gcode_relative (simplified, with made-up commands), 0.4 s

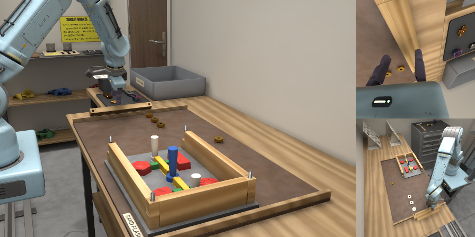R 483 323 102, 0 28 -96, 0 96 28, 56. Base. Camera 161 -979 445, 39 86 -32, 91 -41 1

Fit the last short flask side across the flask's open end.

G91 G1 X0.0 Y-0.6 Z-3.3 A-0.1 B0.1 C-0.2 S37.0
